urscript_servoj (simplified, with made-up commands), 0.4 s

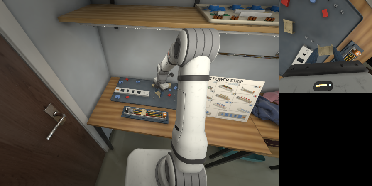R joints -3 32 108 -1 40 59, 572 21 106, 0 -1 -100, -83 -56 0, 50. Torso joints 456. Base. Camera 3 153 726, 67 2 -74, 4 -100 0
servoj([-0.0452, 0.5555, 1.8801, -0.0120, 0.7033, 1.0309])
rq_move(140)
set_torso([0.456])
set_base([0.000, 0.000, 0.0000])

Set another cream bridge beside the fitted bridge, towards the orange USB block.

servoj([-0.1071, 0.4536, 2.0691, -0.0042, 0.6209, 1.3922])
rq_move(163)
